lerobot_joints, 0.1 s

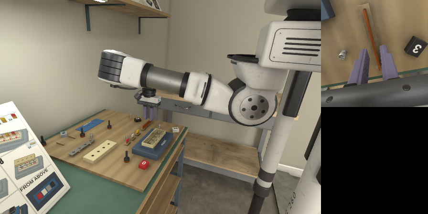R joints -14 99 102 102 83 77 4, 656 -290 56, 0 1 -100, 100 1 0, 20. Torso joints 680. Base. Camera 276 495 450, 35 -87 -36, -92 -39 5
{"j1.pos": -14.5, "j2.pos": 99.3, "j3.pos": 102.3, "j4.pos": 101.8, "j5.pos": 83.3, "j6.pos": 76.6, "j7.pos": 4.0, "grip.pos": 18, "t1.pos": 680.2, "forward.pos": 0.0, "left.pos": 0.0, "turn_left.pos": 0.0}

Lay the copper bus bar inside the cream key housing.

{"j1.pos": -14.3, "j2.pos": 98.4, "j3.pos": 103.2, "j4.pos": 101.7, "j5.pos": 84.3, "j6.pos": 75.8, "j7.pos": 3.6, "grip.pos": 18, "t1.pos": 680.2, "forward.pos": 0.0, "left.pos": 0.1, "turn_left.pos": 0.0}
